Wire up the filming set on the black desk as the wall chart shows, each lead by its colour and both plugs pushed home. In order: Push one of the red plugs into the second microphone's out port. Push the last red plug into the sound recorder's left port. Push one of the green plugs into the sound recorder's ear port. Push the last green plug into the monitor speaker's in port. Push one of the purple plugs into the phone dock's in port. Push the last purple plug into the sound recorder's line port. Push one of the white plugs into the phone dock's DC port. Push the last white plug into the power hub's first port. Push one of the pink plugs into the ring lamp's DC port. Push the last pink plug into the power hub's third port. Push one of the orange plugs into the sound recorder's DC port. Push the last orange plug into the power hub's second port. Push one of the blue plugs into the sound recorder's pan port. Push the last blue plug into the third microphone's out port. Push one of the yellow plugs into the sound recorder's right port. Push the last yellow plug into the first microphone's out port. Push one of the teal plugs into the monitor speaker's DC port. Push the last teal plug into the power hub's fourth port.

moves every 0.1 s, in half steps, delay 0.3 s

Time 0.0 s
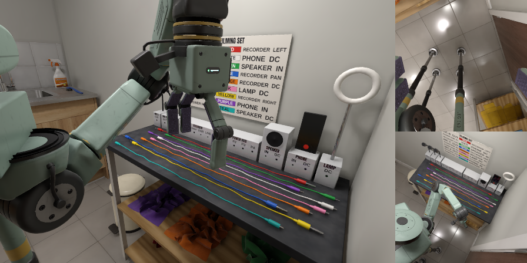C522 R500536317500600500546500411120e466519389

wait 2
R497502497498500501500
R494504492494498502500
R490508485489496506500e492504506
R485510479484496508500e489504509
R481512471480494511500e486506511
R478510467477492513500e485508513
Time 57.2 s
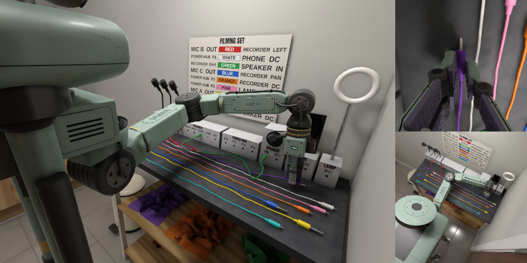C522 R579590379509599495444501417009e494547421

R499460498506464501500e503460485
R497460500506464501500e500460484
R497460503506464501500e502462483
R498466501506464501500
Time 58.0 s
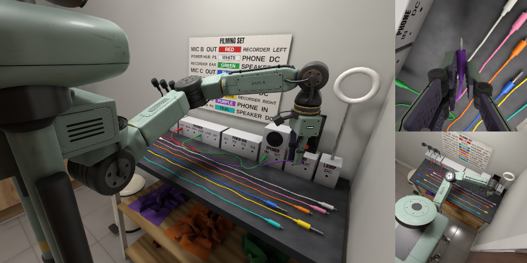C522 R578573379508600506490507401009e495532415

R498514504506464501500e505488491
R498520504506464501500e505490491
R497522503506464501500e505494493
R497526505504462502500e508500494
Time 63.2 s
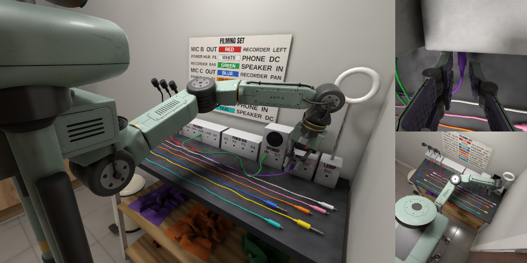C522 R585586394490597521577521439019e504533407

R405484541500466497500
R406494553500466497500e411498549
R408500561500468497500e409514550
R409502566500468497500
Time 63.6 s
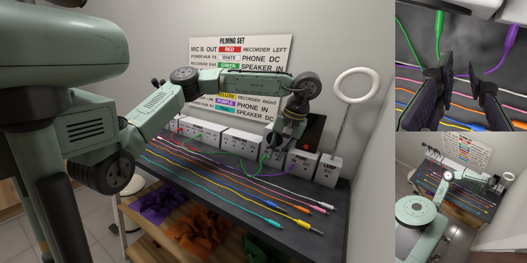C522 R569579395490598520587518455019e491525414

R410502567499468498500
R410502567500468497500
R412502563500470497500e403498517
R411504564500470497500e401498511
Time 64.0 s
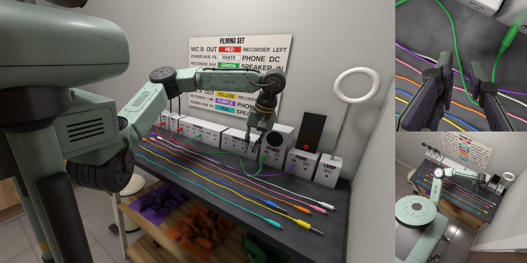C522 R548578409489598518597515479019e471526424

R411502564500470497500e403498504
R413502565500470497500e408504500
R412502566500468497500e409506496
R412502563500470497500e411508492
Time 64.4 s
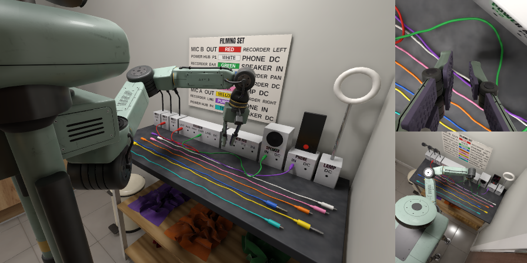C522 R529579422488598515599512500019e450526428

R412502563500470497500e415508487
R414502562500470497500e419508483
R412502566500470497500e422508480
R413502565500470497500e430510480
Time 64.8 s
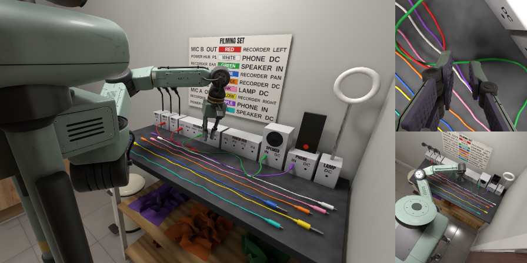C522 R511579436488598513597509522019e430528427

R413502565500470497500e434510476
R414504562500470497500e439510475
R412502563502470496500e444510476
R411502564502470496500e450510476
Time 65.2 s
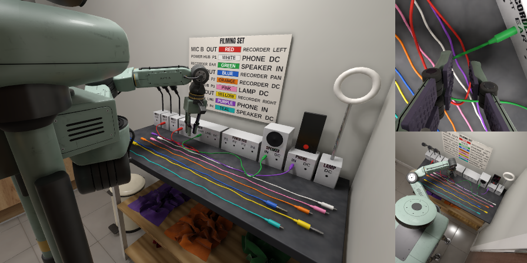C522 R492580449488599510590506543019e414530423

R411504564500470497500e456510477
R415504564500470497500
R414510562503470497500
R413522560503470497500e466518484
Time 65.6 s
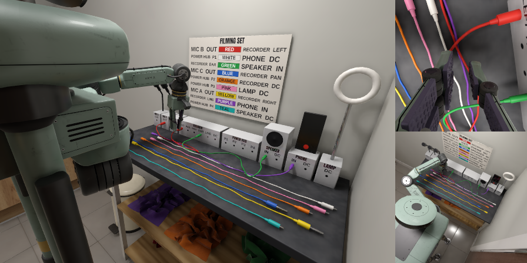C522 R474580463490599508579503562019e401532418

R423532552500472497500e475508485
R436540544500476497500e483504488
R456534528502484499500
R474522516503492500500
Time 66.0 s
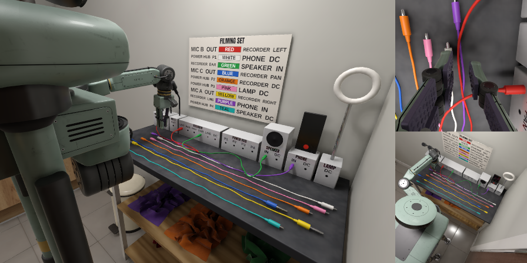C522 R456584475491599506563501577019e394536414

R489510509503496500500
hold
R498500501
hold
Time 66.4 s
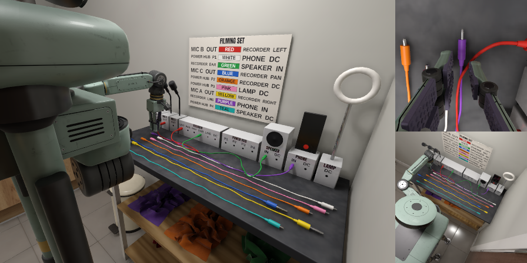C522 R447590481491599506555500584019e391537413

hold
R486502509
R471504518500502500500
R457508527500504500500
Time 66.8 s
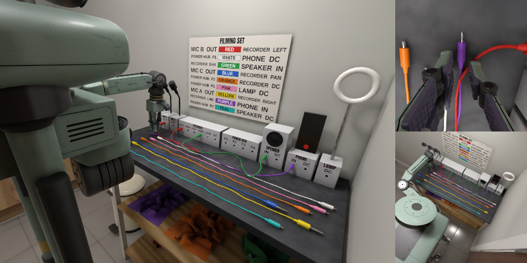C522 R447590481491599506554500584019e391538412

R455512531500504500500
R463524525e494512499
R479532515500502500500e494512499
R492528506
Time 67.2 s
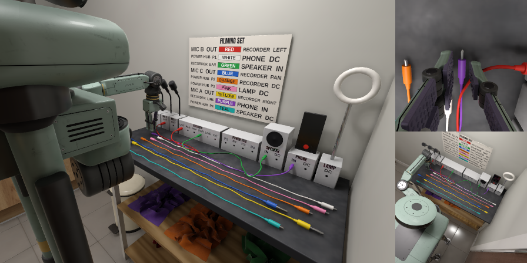C522 R441591485491599506556500583019e389539412

R498520501
R508510494
R518502488
R526502481
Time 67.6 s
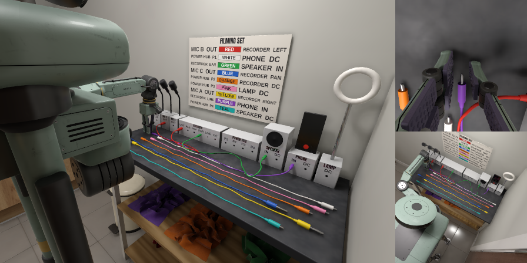C522 R437596488492599506557500582019e388542412

R528502480
R528502480
R529502482
R524502486e503494500
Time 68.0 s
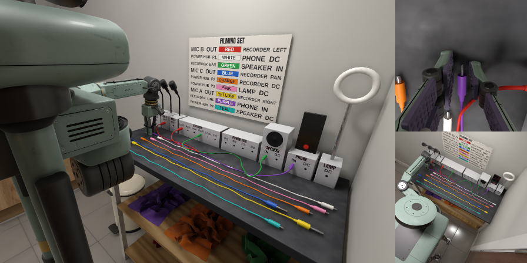C522 R440597485491599506557500582019e388543412

R517502489e503492500
hold
hold
hold
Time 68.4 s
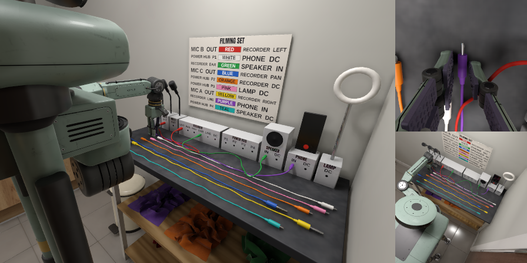C522 R445597482491599506557500582019e389542413

hold
R501502502500500500481
hold
hold
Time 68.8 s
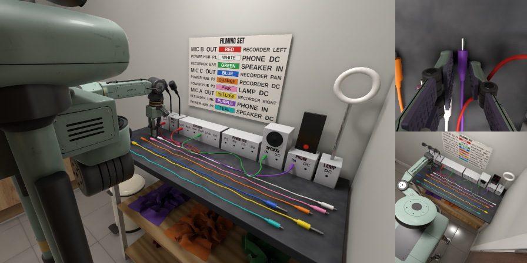C522 R446597481491599506557500582019e389541413

R500502500
hold
hold
hold
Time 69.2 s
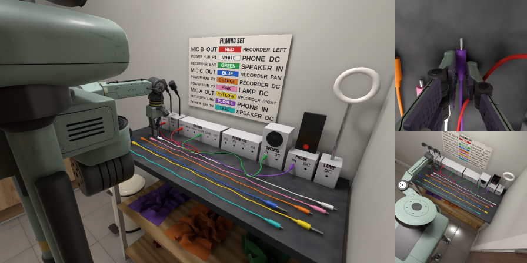C522 R446597482491599506557500582010e389541413

hold
R502482499
R505462496500504500500
R511446491500514500500
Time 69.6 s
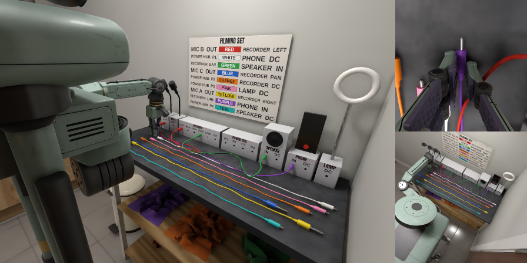C522 R446597482491599506557500582009e389541413

R517442486500526500500
R519450485500534500500e505476493
R519456485500538500500
R520458484500538500500
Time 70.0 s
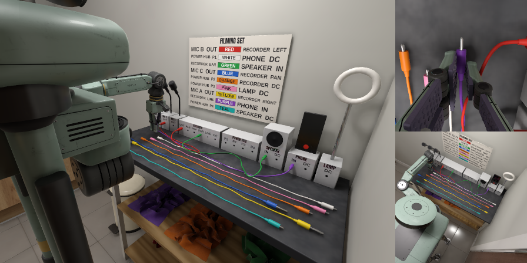C522 R448589480492599506562500578009e390539412

R520460484500538500500
R522460482500540500500
R521462481498538501500
R523466481498538501500e504488499
